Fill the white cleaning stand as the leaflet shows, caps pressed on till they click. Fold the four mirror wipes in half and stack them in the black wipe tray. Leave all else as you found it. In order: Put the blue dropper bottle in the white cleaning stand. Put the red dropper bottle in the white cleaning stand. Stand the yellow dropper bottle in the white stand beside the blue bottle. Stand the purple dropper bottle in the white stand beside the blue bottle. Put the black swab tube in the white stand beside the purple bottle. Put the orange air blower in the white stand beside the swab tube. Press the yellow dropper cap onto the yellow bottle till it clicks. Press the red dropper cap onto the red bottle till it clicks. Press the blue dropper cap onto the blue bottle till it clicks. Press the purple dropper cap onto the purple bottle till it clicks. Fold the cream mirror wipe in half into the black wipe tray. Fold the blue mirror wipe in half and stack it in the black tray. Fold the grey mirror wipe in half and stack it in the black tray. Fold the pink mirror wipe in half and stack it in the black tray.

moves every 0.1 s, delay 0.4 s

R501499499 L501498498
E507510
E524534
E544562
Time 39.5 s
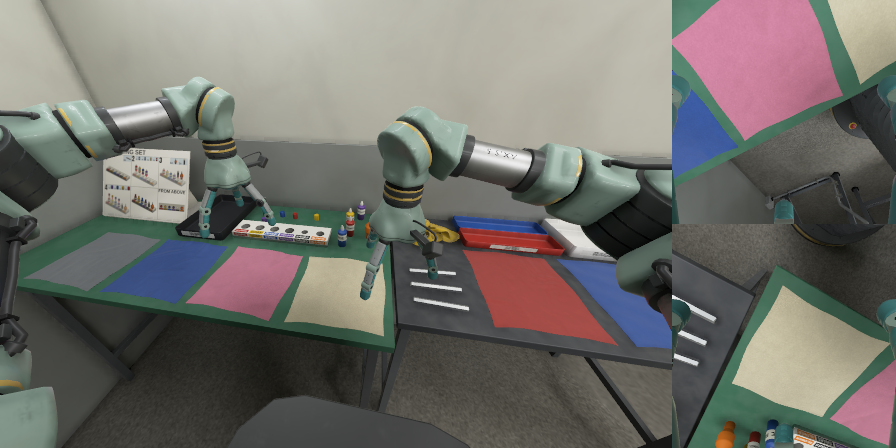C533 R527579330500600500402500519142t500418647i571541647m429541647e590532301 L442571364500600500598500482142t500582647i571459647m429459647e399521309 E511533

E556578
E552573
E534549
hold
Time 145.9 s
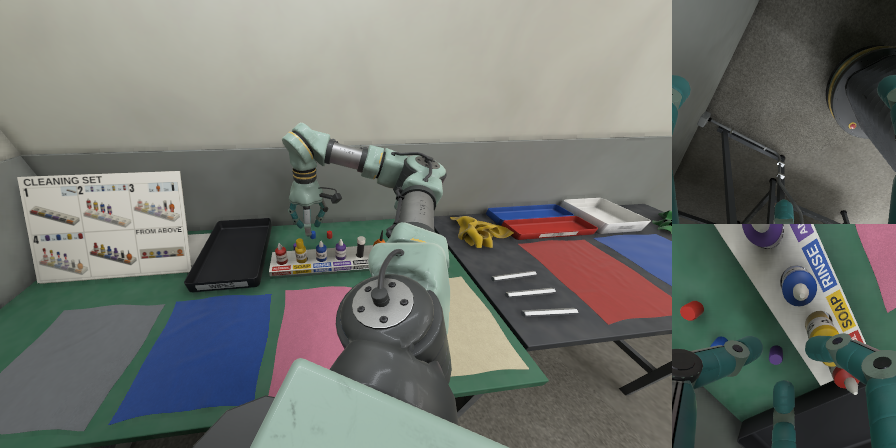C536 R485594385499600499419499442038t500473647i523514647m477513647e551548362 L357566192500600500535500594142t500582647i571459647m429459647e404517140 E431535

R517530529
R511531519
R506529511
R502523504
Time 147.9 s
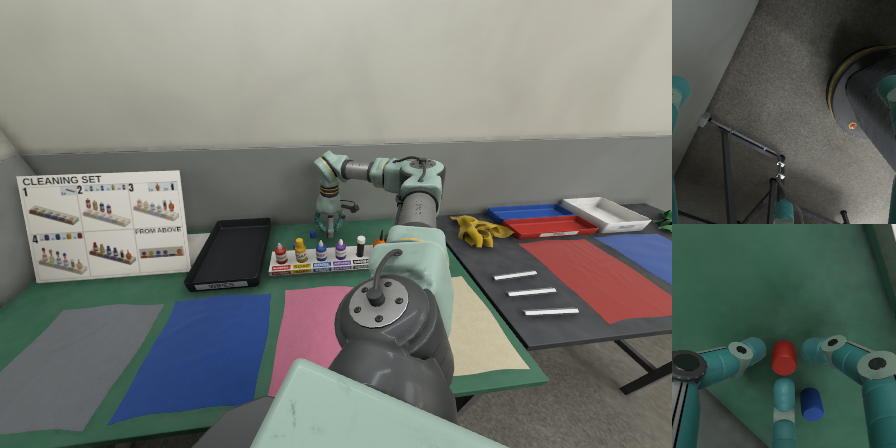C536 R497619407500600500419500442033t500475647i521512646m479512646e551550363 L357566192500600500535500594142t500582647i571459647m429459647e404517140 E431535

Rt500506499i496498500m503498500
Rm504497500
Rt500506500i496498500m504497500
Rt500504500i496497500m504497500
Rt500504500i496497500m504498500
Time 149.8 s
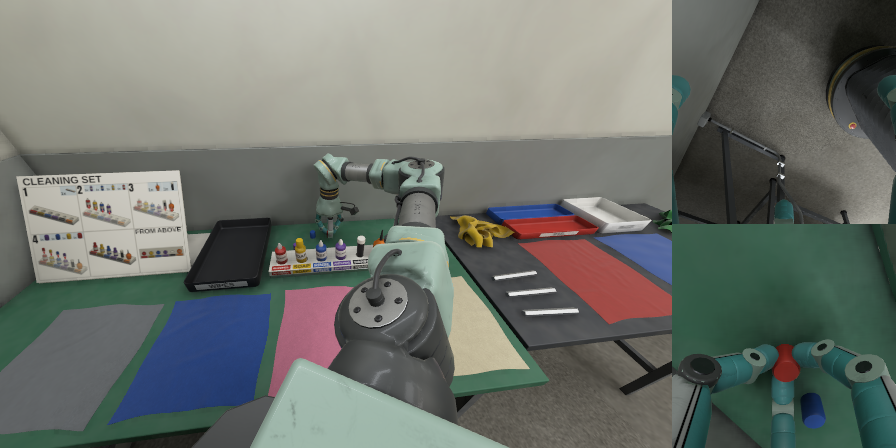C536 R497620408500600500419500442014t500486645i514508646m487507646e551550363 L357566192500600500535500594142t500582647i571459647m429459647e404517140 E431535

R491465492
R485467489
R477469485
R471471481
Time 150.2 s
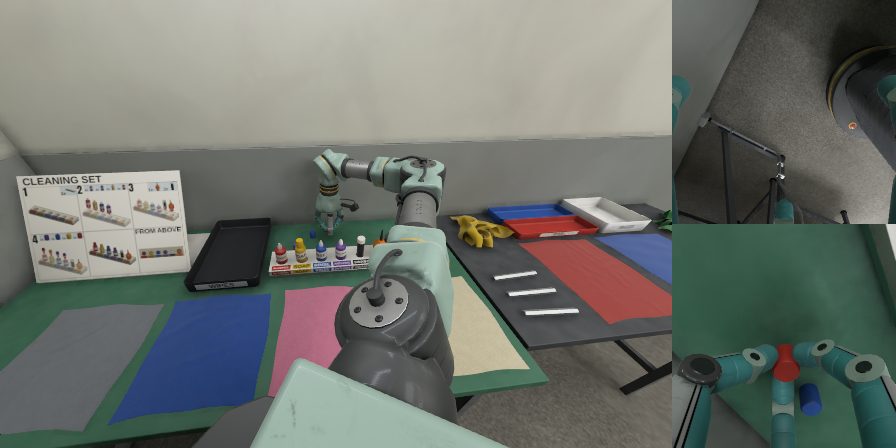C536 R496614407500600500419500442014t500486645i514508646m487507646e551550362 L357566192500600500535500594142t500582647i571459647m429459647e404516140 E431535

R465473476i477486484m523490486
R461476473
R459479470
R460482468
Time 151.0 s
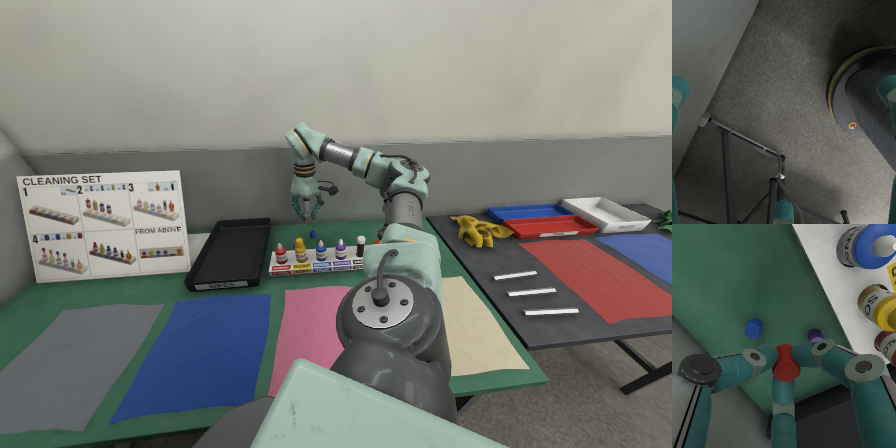C536 R476595394500600500419500442014t500486645i514507646m487507645e538553366 L357566192500600500535500594142t500582647i571459647m429459647e404517140 E431535

R483497460
R490499467
R496503477
R500507485
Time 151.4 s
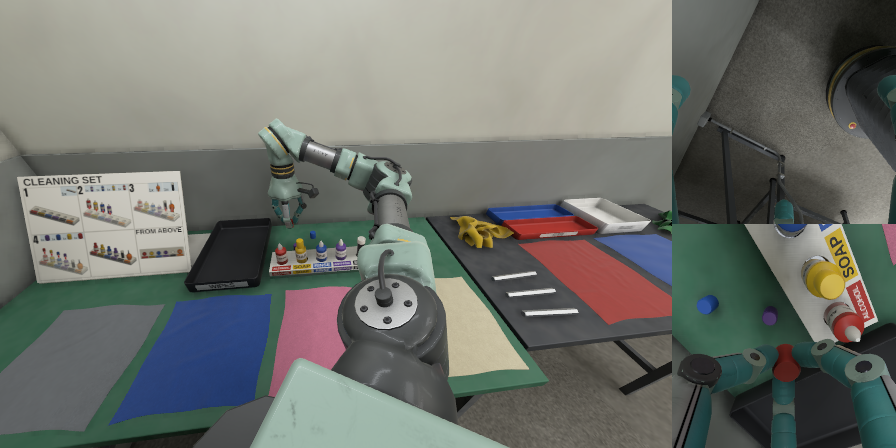C536 R465592382500600500419500442014t500486645i514507646m487507645e531554368 L357566192500600500535500594142t500582647i571459647m429459647e404517139 E431535

R501506492
hold
hold
hold
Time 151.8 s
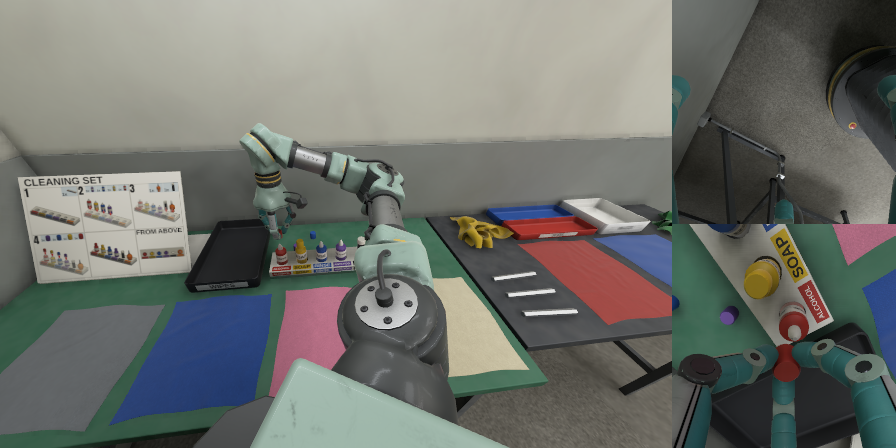C536 R462593371500600500419500442014t500486645i514507646m487507645e529555368 L357567192500600500535500594142t500582647i571459647m429459647e404517140 E431535

R501502499
R502504499
R502506499
R502506499
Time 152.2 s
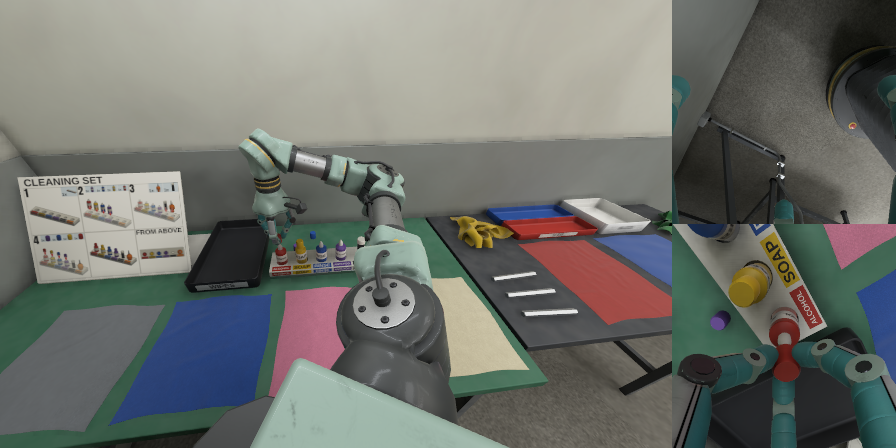C536 R462595370500600500419500442014t500486645i514507646m487507645e529556368 L357567192500600500535500594142t500582647i571459647m429459647e404517139 E431535

R501507499
R501507499
R501507499
R501506499
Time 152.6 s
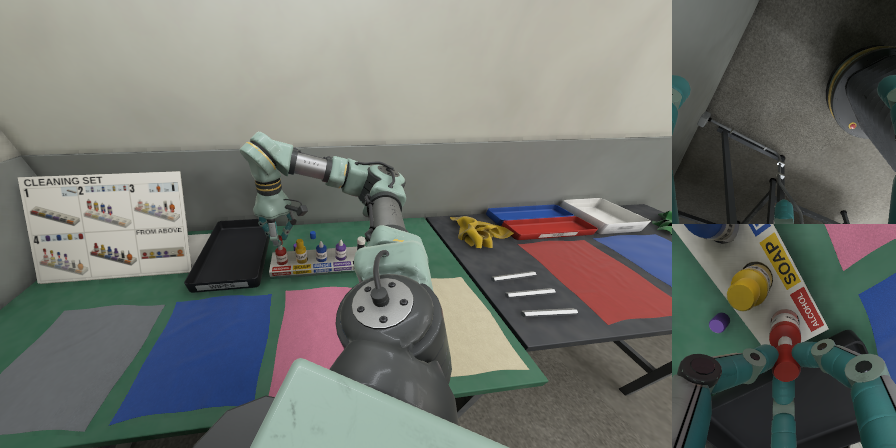C536 R462597370500600500419500442014t500486645i514507646m487507645e530556368 L357567192500600500535500594142t500582647i571459647m429459647e404517139 E431535

R501504499
hold
hold
hold
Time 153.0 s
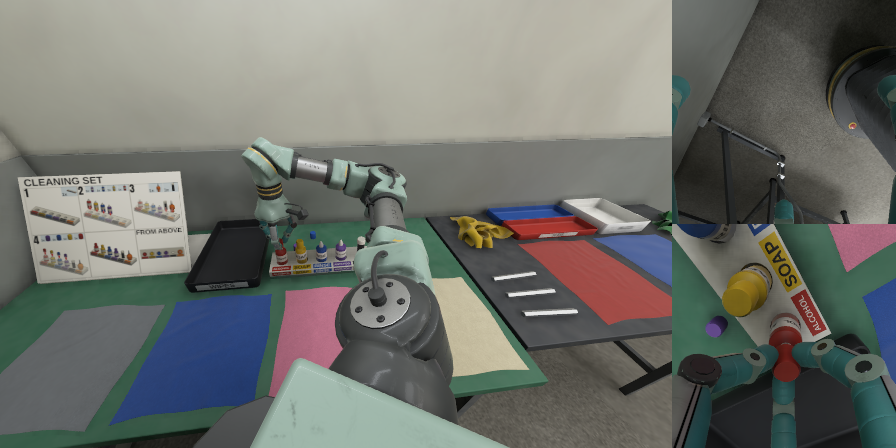C536 R462600370500600500419500442014t500486645i514507646m487507645e531557368 L357567192500600500535500594142t500582647i571459647m429459647e404517139 E431535

R500499499t500521487i471483477m528487481
R500501499t500523486i470482475m529486479
R500502499i469482475
R501502499
R501502499
R501503499
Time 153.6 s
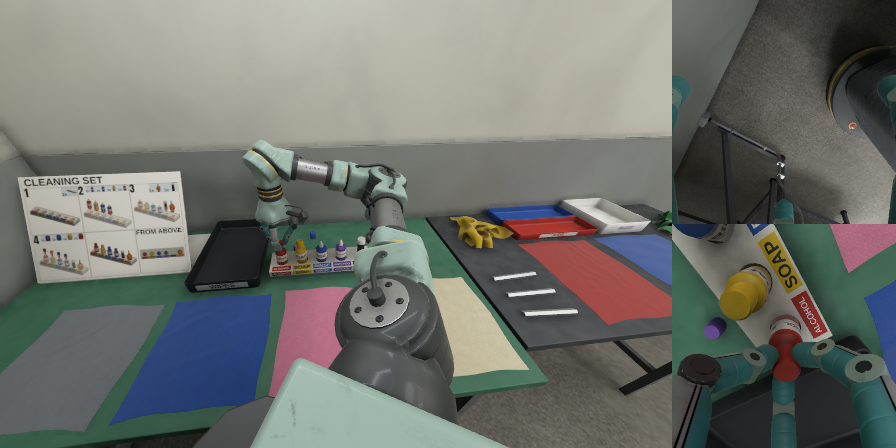C536 R462601370500600500419500442013t500487645i514507646m487507645e531557368 L357567192500600500535500594142t500582647i571459647m429459647e404517139 E431535

R501504499
R501505499
R501506499
R501507499
R501508500
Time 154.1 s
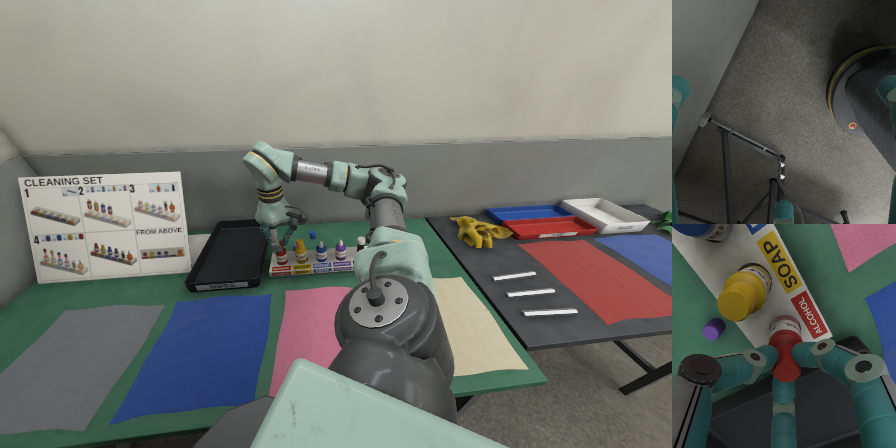C536 R462601370499600500419500442013t500487645i514507646m487507645e531557368 L357567192500600500535500594142t500582647i571459647m429459647e404517140 E431535

R501508500
R501508500
Ri470483477m529484478
hold
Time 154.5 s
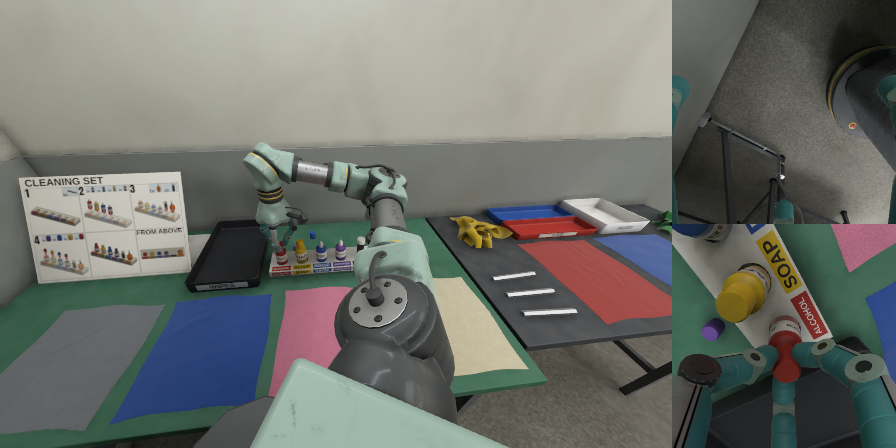C536 R462602370499600500419500442013t500487645i514507646m487507645e531557368 L357567192500600500535500594142t500582647i571459647m429459647e404517140 E431535

hold
R501505500
R501503500
R501501500
R501498499
R501496499
R501494499
hold
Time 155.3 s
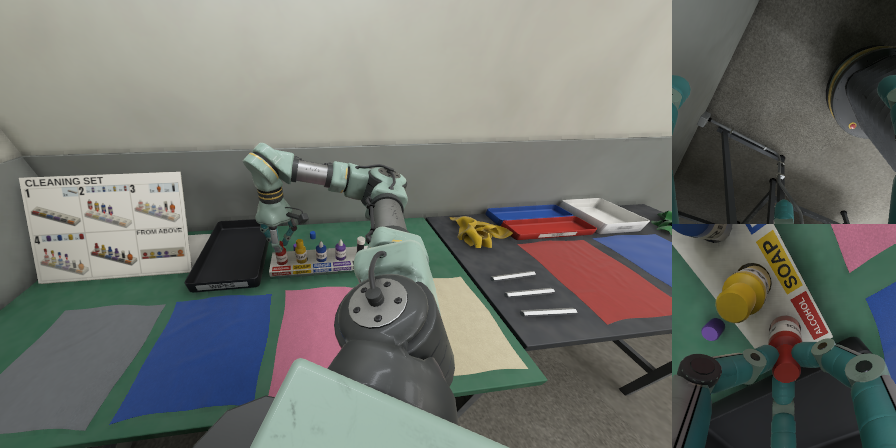C536 R462602370499600500419500442013t500487645i514507646m487507645e531557368 L357567192500600500535500594142t500582647i571459647m429459647e404517140 E431535

hold
hold
hold
R500499499
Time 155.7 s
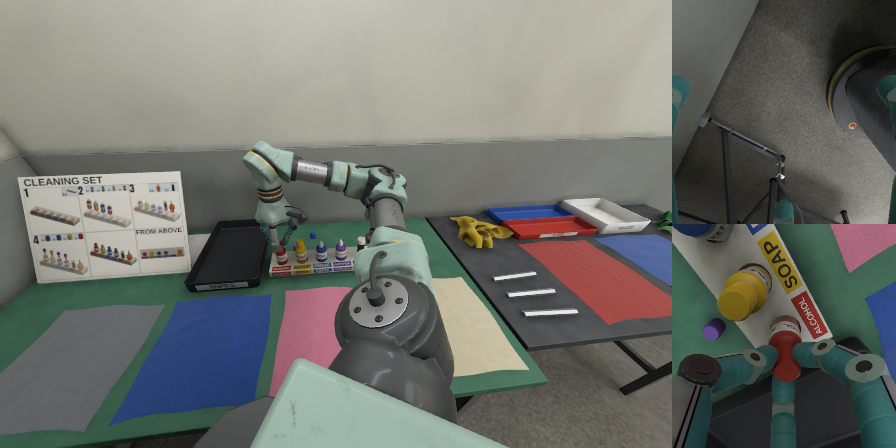C536 R462601370500600500419500442013t500487645i514507646m487507645e531557367 L357567192500600500535500594142t500582647i571459647m429459647e404517139 E431535

R500500499
R500501499
R501501499
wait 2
R501499499
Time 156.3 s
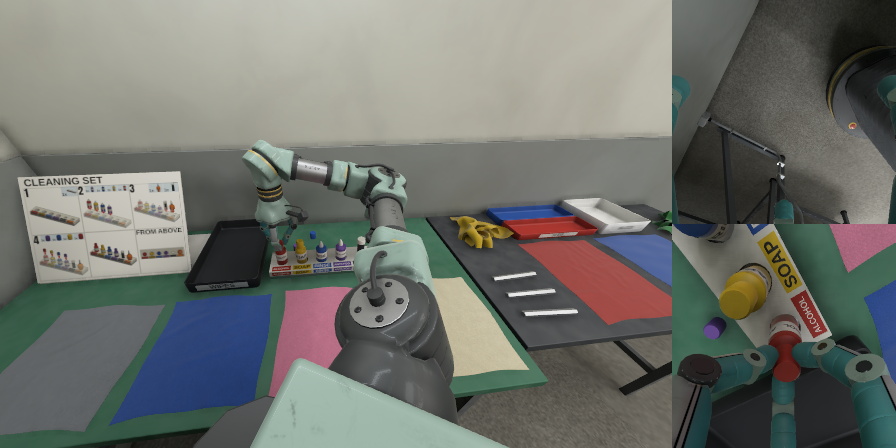C536 R462601370500600500419500442013t500487645i514507646m487507645e531557368 L357567192500600500535500594142t500582647i571459647m429459647e404517139 E431535

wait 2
Rt500512494i483491491m516491491
Rt500499500i499500500m501500500
Rt500499500i501501500m499501500
Rt500498500i502501500m498501500
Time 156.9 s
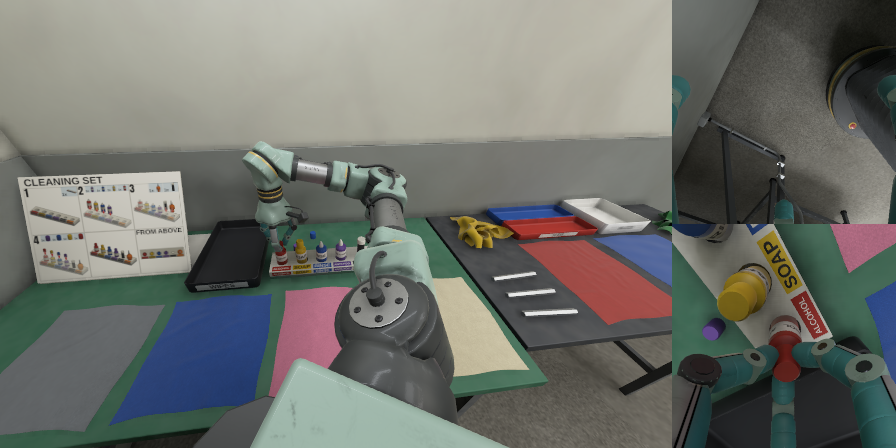C536 R462601370500600500419500442014t500486646i514508646m487507646e531557368 L357567192500600500535500594142t500582647i571459647m429459647e404517139 E431535

Rt500497499i503501499m498501499
Rt500492500i506503500m494504500
Rt500492500i506504500m493504500
Rt500494501i504503501m495504501
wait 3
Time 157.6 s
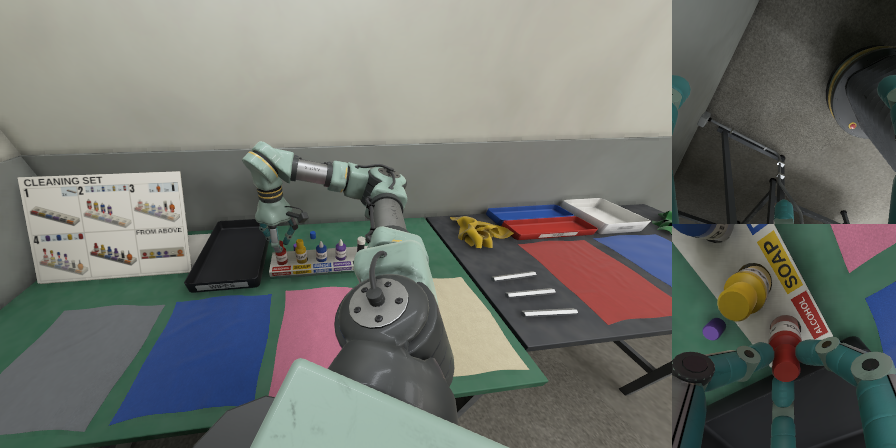C536 R462601370500600500419500442026t500479646i519510646m482510646e531557368 L357567192500600500535500594142t500582647i571459647m429459647e404517139 E431535

hold
R501490499t500498500i501501499m498501500
R501482499
R501478500i501501500
R503480503
R509487512
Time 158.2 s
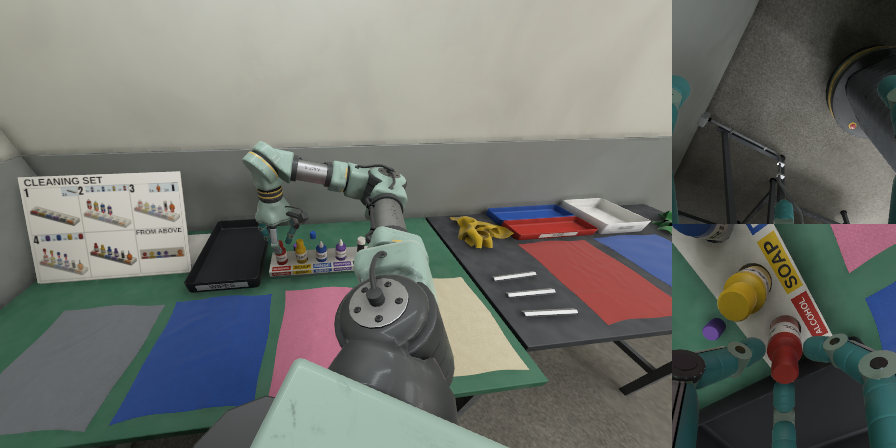C536 R462601370500600500419500442034t500475646i522512647m478513646e531557368 L357567192500600500535500594142t500582647i571459647m429459647e404517139 E431535

R516493524
R524498537
R528500545
R529501547
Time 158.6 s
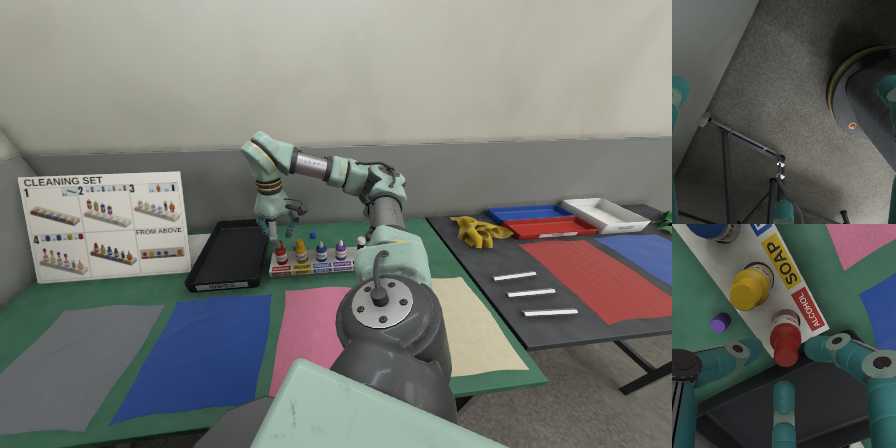C536 R462595371500600500419500442038t500473646i523513647m477514646e531555368 L357567192500600500535500594142t500582647i571459647m429459647e404517139 E431535

R527503545
R524509542
R522516540
R519525536
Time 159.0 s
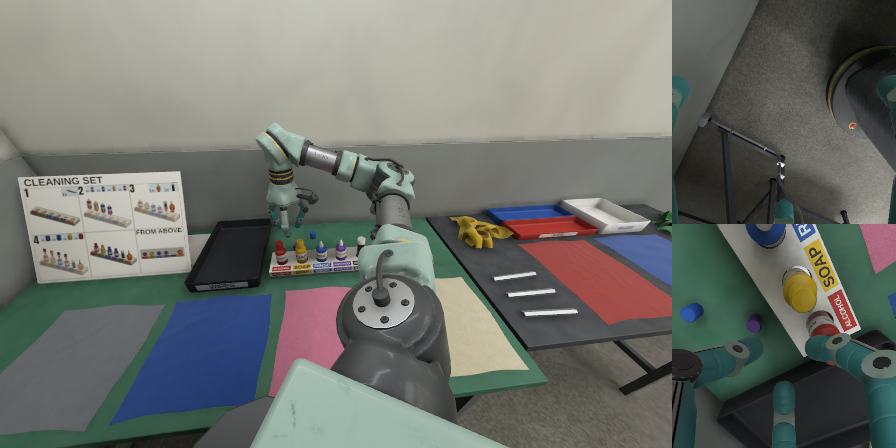C536 R470594384500600500419500442038t500473646i523513647m477514646e537553367 L357567192500600500535500594142t500582647i571459647m429459647e404517139 E431535

R515531531
R510532521
R505529511
R502523503
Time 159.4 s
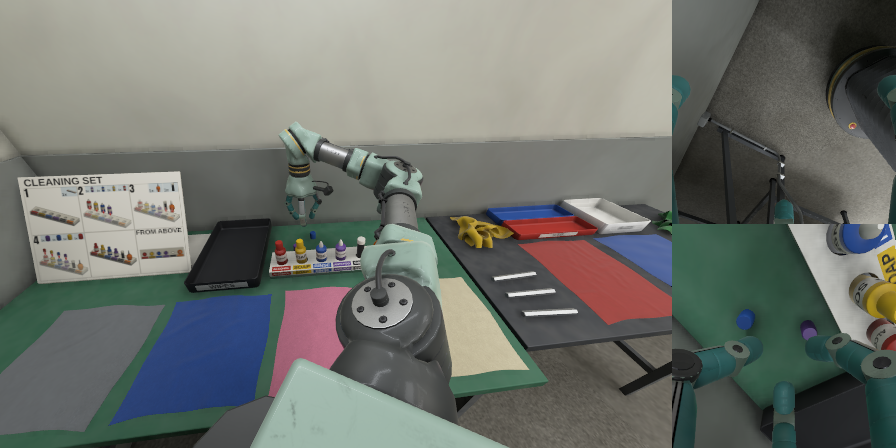C536 R478598399500600499419499442038t500473646i523513647m477514646e539553366 L357567192500600500535500594142t500582647i571459647m429459647e404517139 E431535

R501517500
R501509499
hold
hold
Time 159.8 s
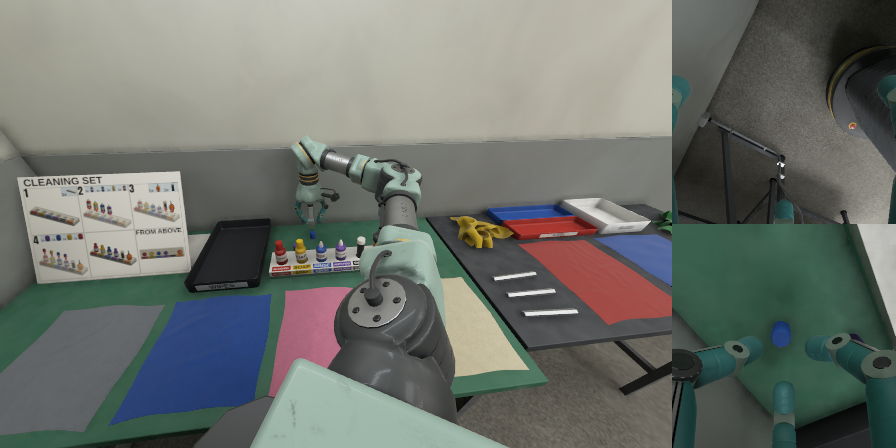C536 R481610407500600500419500442038t500473646i523513647m477514646e539555366 L357567192500600500535500594142t500582647i571459647m429459647e404517139 E431535

hold
R500501499t500502500i498499500m502499500
R500504499t500504499i494497498m505497498
R500508499t500502500i498499500m502499500
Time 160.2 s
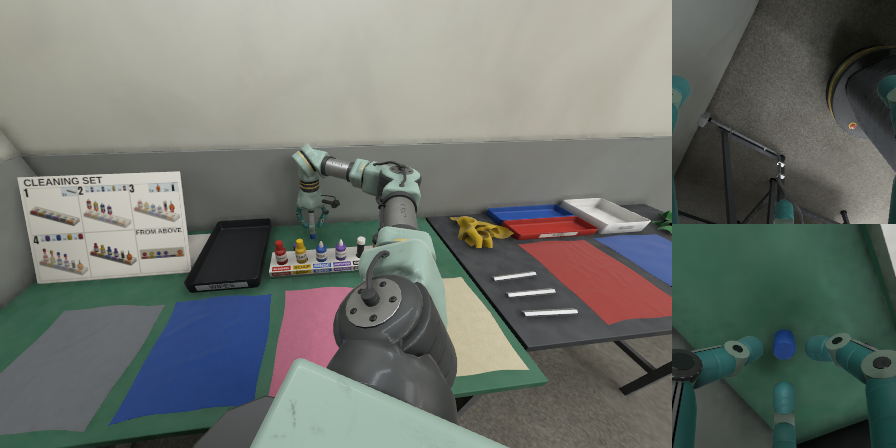C536 R482614407500600500419500442038t500473646i523513647m477514646e539555366 L357567192500600500535500594142t500582647i571459647m429459647e404517139 E431535

R501511499t500504499i494496498m506497498
R501512499t500499501i501500501m498501501
R501511498i502501501m499501501
R500508498i503502501
R500505498
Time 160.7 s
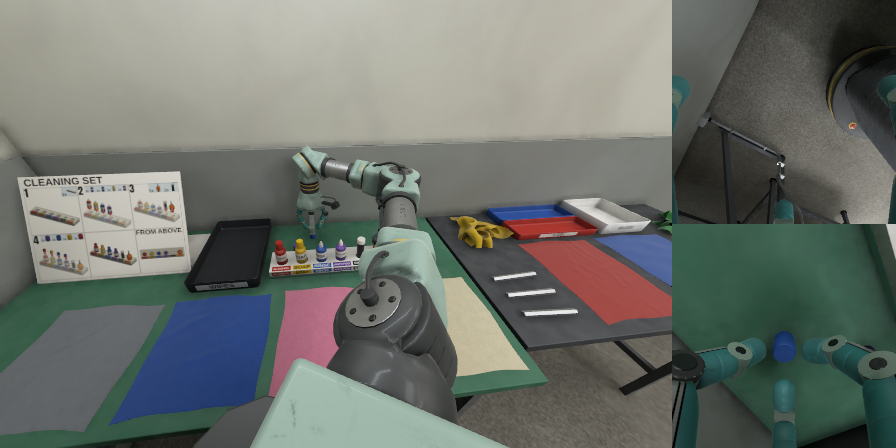C536 R481616407500600500419500442031t500476646i520512646m480512646e539556366 L357567192500600500535500594142t500582647i571459647m429459647e404517139 E431535

R500502499
hold
R501499499
hold
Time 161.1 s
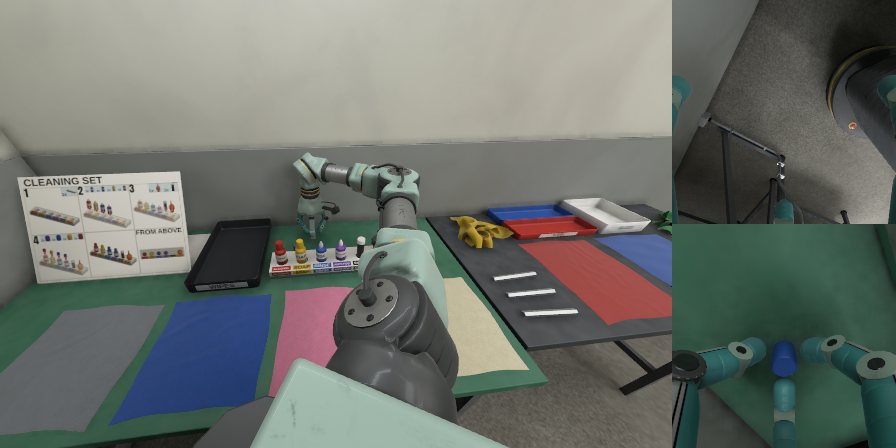C536 R481620407500600500419500442033t500475647i521512647m479512646e539556366 L357567192500600500535500594142t500582647i571459647m429459647e404517139 E431535

hold
Rt500504500i496498500m503498500
Rt500505500m504497500
Rt500505500i496498500m504497500
Rt500505500i496497500m504497500
Rt500505500i496497500m504498500
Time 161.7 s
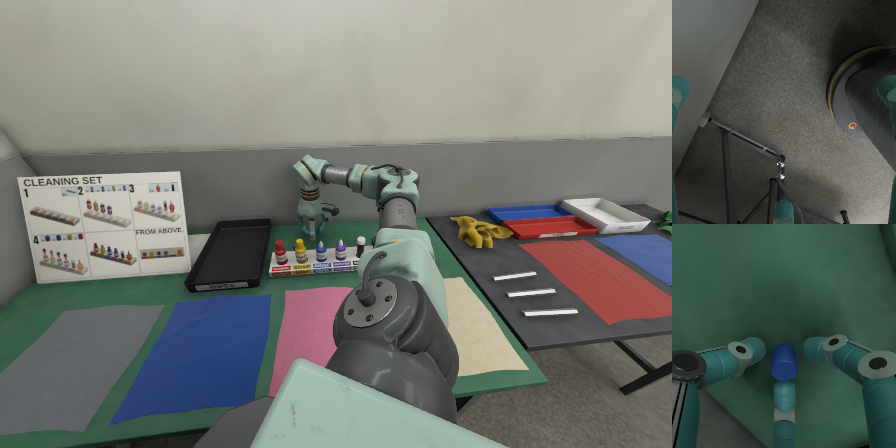C536 R481621407500600500419500442033t500475647i521512647m479512647e539556366 L357567192500600500535500594142t500582647i571459647m429459647e404517139 E431535

Rt500505500i495497500m504498500
Rt500505500i495498500m505497500
Rt500504498i494497497m505497497
Rt500511494i486492491m514492491
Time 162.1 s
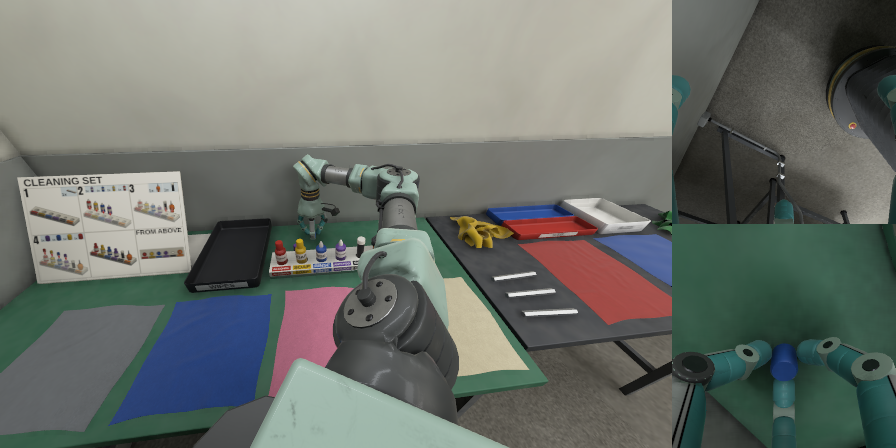C536 R482621407500600500419500442021t500482647i516509647m484509647e539556366 L357567192500600500535500594142t500582647i571459647m429459647e404517139 E431535

Rt500518489i478487484m522487484
Rt500519489i477486484m523487484
Ri478487485
hold
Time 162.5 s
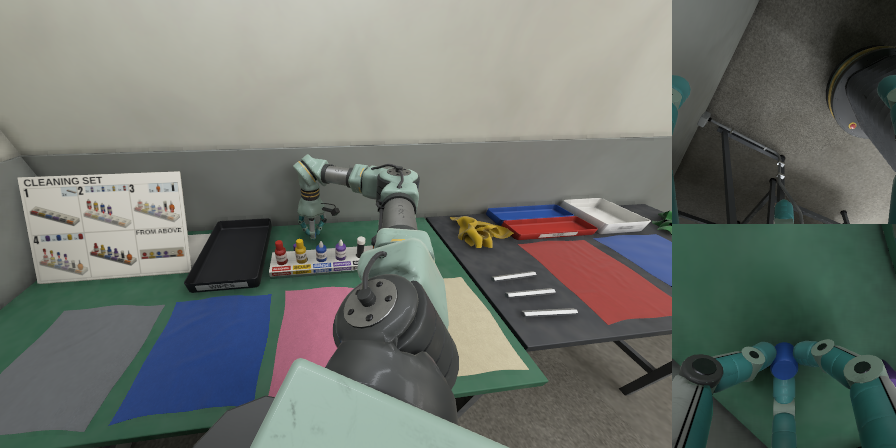C536 R482621407500600500419500442016t500485647i514508647m486508647e539556366 L357567192500600500535500594142t500582647i571459647m429459647e404517139 E431535

Rm522486485
Ri479486485
hold
R500497499
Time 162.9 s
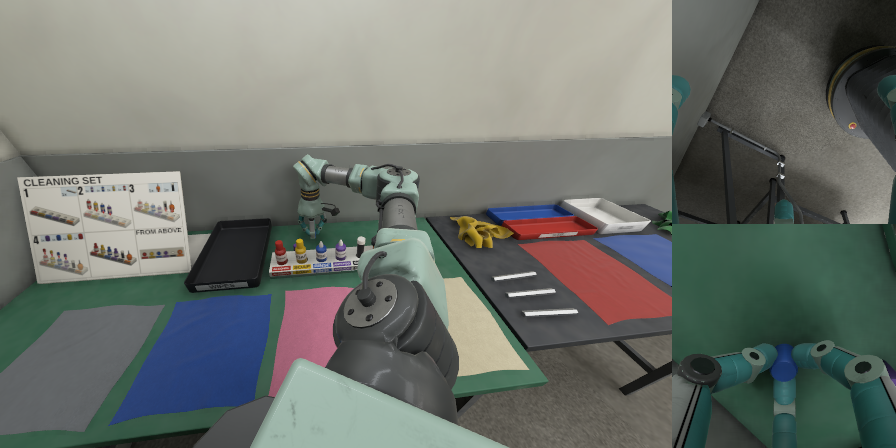C536 R482621407500600500419500442014t500486646i513508646m487508646e539556366 L357567192500600500535500594142t500582647i571459647m429459647e404517139 E431535

R501491498
R501483498
R502473497
R502466495
R504460489
R507458483
R511458475
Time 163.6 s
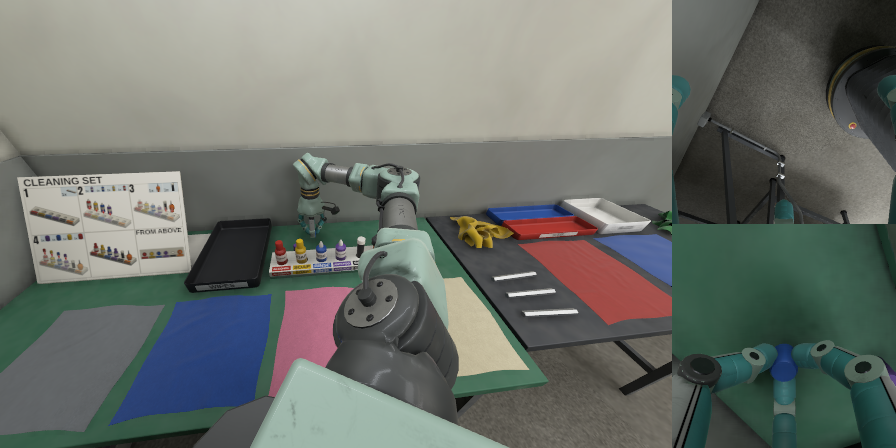C536 R482618407500600500419500442014t500486646i513508646m487508646e540555366 L357567192500600500535500594142t500582647i571459647m429459647e404517139 E431535

R513461467e519491494
R514468461e521492494
R514477458e522494493
R513484454e523494491
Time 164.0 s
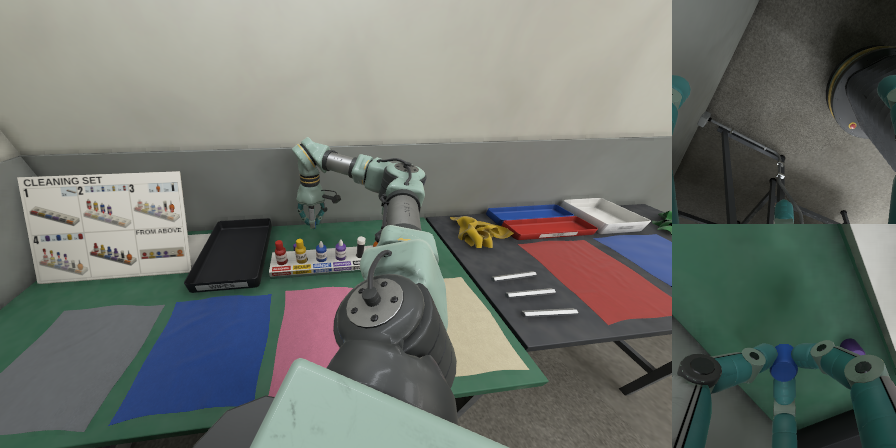C536 R483604403500600500419500442014t500486646i513508646m487508646e544552365 L357567192500600500535500594142t500582647i571459647m429459647e404517139 E431535

R512490452
R510495455
R508498463
R505503475m521486486
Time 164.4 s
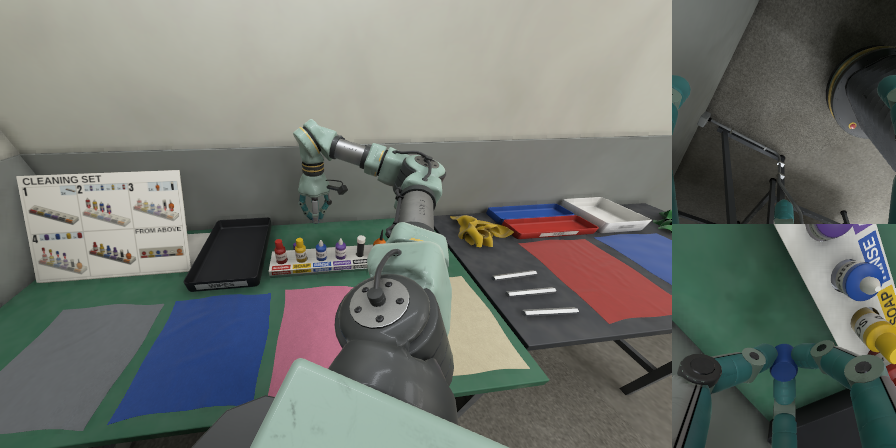C536 R488593390500600501419500442014t500486646i513508646m487508646e553548362 L357566192500600500535500594142t500582647i571459647m429459647e404516140 E431536

R503507484
R501506492
hold
hold
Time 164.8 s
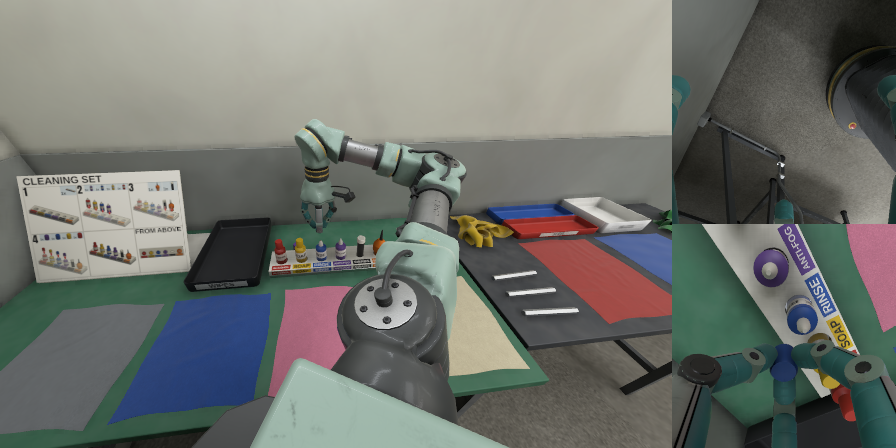C536 R491591376500600501419500442014t500486646i513508646m487508646e559546359 L357566192500600500535500594142t500582647i571459647m429459647e404516140 E431535

hold
R501501498
R501504498
R501506498
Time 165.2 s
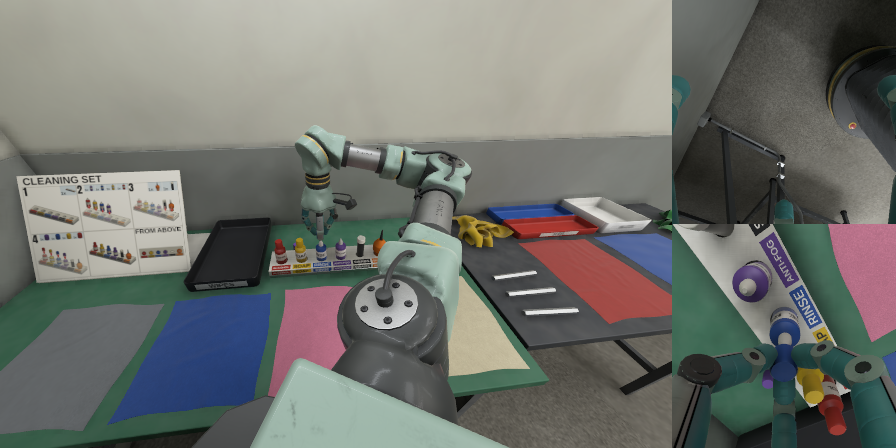C536 R491594373500600500419500442014t500486646i513508646m487508646e560546359 L357566192500600500535500594142t500582647i571459647m429459647e404516140 E431535

R501506498
R501507499
R501507499i480485486m521485486
R501507499
R501506499
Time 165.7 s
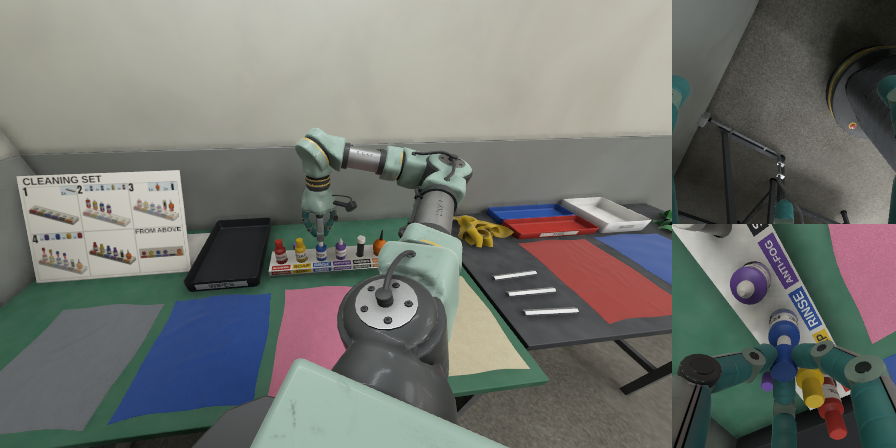C536 R491595373500600500419500442014t500486646i513508646m487508646e560546358 L357566192500600500535500594142t500582647i571459647m429459647e404516140 E431535

R501504499
hold
hold
hold
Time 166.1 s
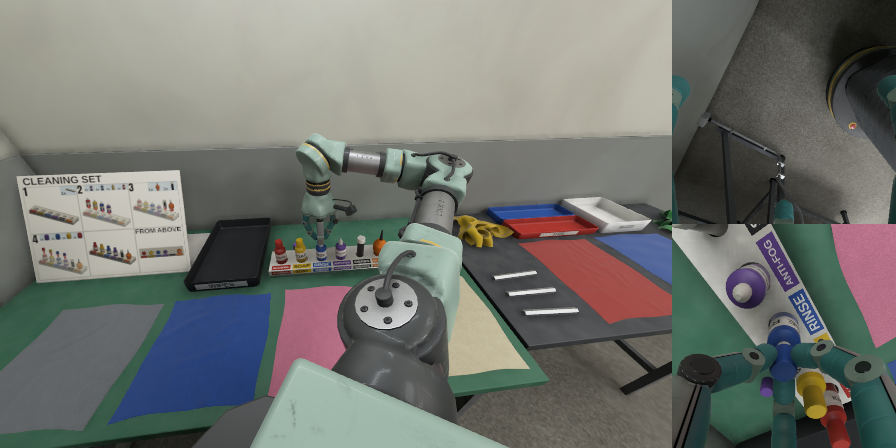C536 R491598373500600500419500442014t500485646i513507646m487508646e560546358 L357566192500600500535500594142t500582647i571459647m429459647e404516140 E431535

R500499499t500522487i476484482m524484482
R500500499t500524484i472483478m527482478
R500502499t500525484m528482478
R501502499i472482477
R501502499
R501503499
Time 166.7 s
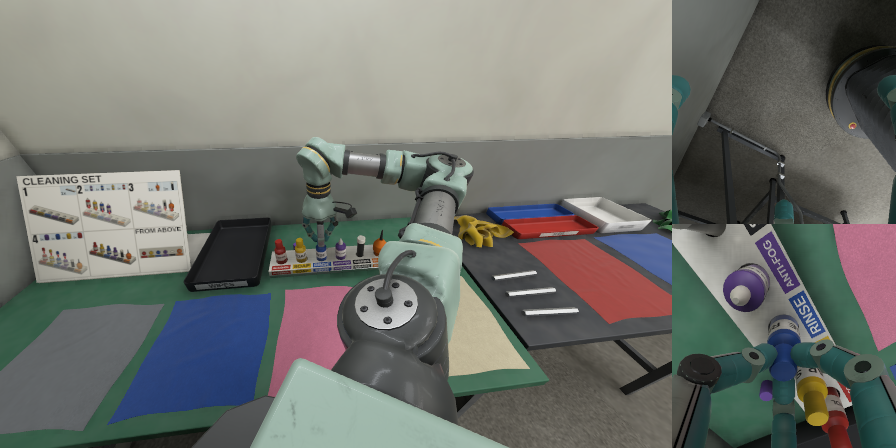C536 R491599373500600500419500442014t500485646i513507646m487507646e560546358 L357566192500600500535500594142t500582647i571459647m429459647e404516140 E431535

R501504499
R501505499
R501506499
R501507499
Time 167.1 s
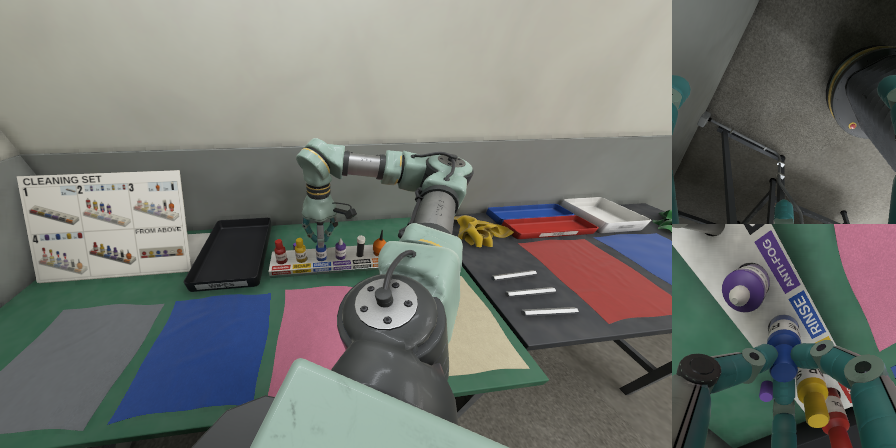C536 R491600373500600500419500442013t500486646i513507645m487508646e560546358 L357566192500600500535500594142t500582647i571459647m429459647e404516140 E431535

R501508499
R501508500
Rt500524485i471483477m529483477
hold
hold
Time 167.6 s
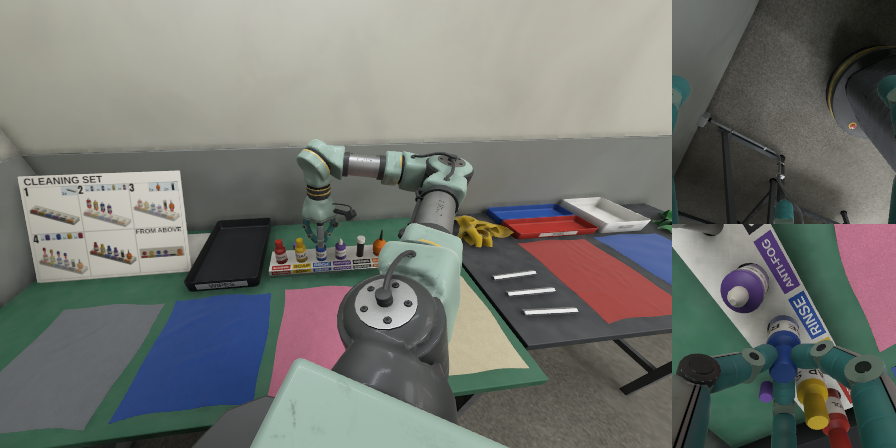C536 R491601373499600501419500442013t500486645i512507645m487508645e561546359 L357566192500600500535500594142t500582647i571459647m429459647e404517141 E431535

R501505500
R501503499
R501500499
R501498499
R501496500
R501494499
Rt500522487i474484480m526484480
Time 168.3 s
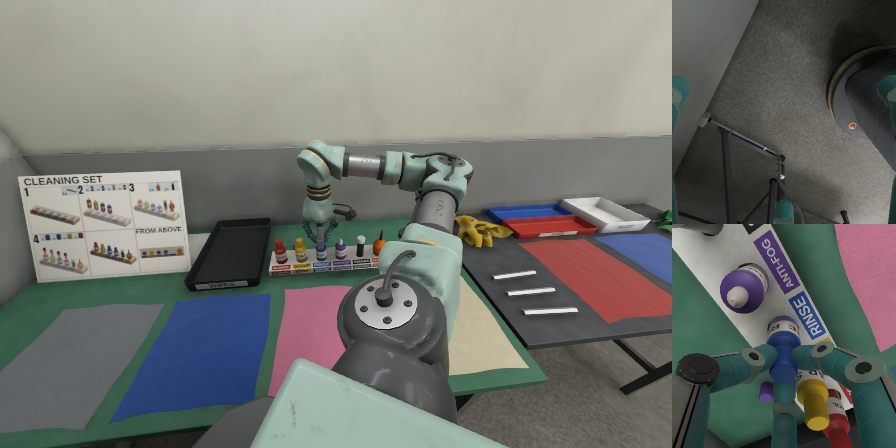C536 R491601373500600501419500442013t500486645i512508645m487508645e560546359 L357566192500600500535500594142t500582647i571459647m429459647e404517141 E431535

Rt500517491i480487486m521487486
hold
hold
R500499499
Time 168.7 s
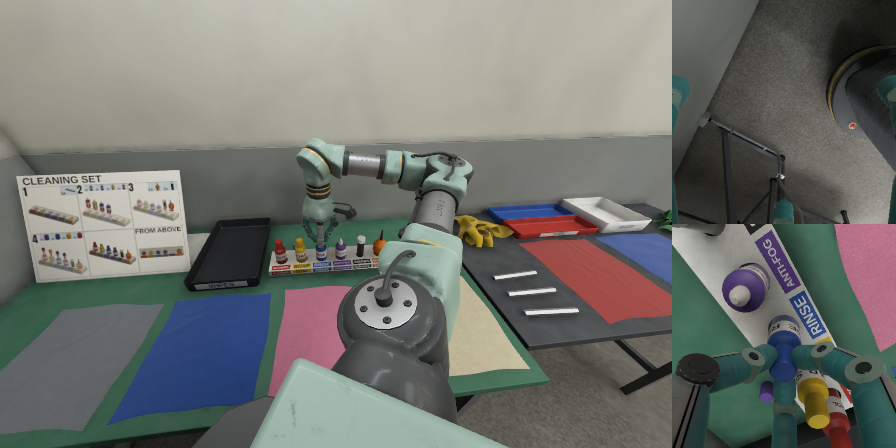C536 R491600373500600500419500442013t500486645i512508645m487508645e560546358 L357566192500600500535500594142t500582647i571459647m429459647e404516140 E431535

R500500499
R500501499
R501501499
hold
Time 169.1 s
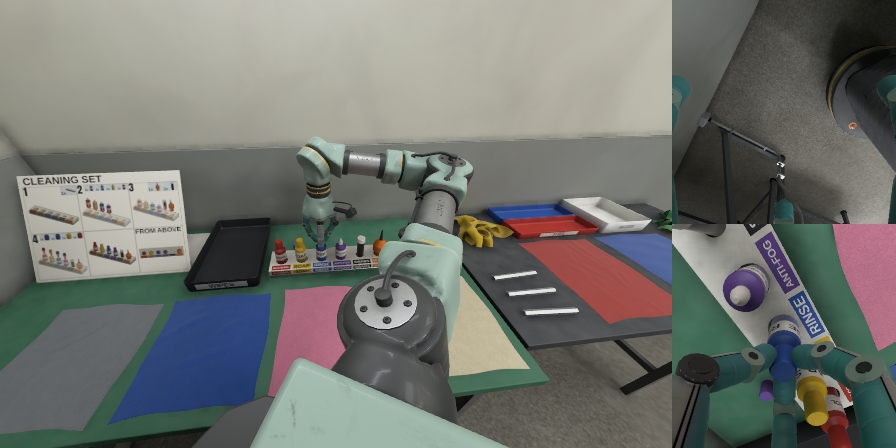C536 R491599373500600500419500442014t500485646i512508645m487508645e561546358 L357566192500600500535500594142t500582647i571459647m429459647e404516140 E431535

hold
hold
Rt500514493i484491490m516490490
Rt500505498i494497497m506496497
